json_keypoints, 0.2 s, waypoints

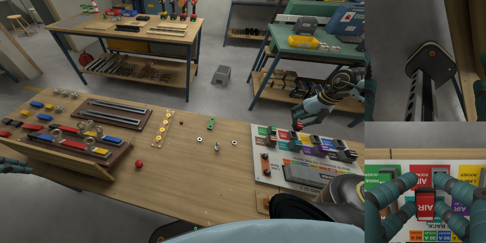R 355 -610 996, 12 -6 -99, -49 -87 -1, 15, tips 19 -15 131, 19 16 131, -19 17 132, -19 -16 131. L 336 397 1083, 0 0 -100, 68 -73 0, 112, tips 19 66 131, 19 -66 131, -19 -66 131, -19 66 131. Base. Head -16 50. Camera 125 -22 1448, 61 -18 -77, -28 -96 0
{"right": {"points": [340.3, -603.6, 1114.8, 363.7, -595.4, 996.2, 346.5, -625.5, 995.8], "thumb": [19.0, -15.0, 130.8], "index": [18.6, 15.8, 131.0], "middle": [-18.6, 16.6, 131.6], "ring": [-18.6, -16.5, 131.3]}, "left": {"points": [336.0, 397.2, 1203.5, 380.7, 348.9, 1083.4, 290.8, 445.1, 1083.6], "thumb": [18.6, 66.1, 131.1], "index": [18.6, -66.1, 131.0], "middle": [-18.6, -66.1, 131.0], "ring": [-18.6, 66.1, 131.0]}, "base": [0.0, 0.0, 0.000], "head": [-0.279, 0.877]}

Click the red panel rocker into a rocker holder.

{"right": {"points": [336.4, -628.7, 1088.9, 359.7, -621.4, 970.1, 342.3, -652.0, 970.0], "index": [18.6, 15.9, 130.7], "middle": [-18.6, 8.9, 129.4], "ring": [-18.6, -9.4, 128.6]}, "left": {"points": [336.3, 397.0, 1203.5, 380.9, 348.8, 1083.4, 291.0, 445.0, 1083.6], "ring": [-18.6, 66.2, 131.0]}}
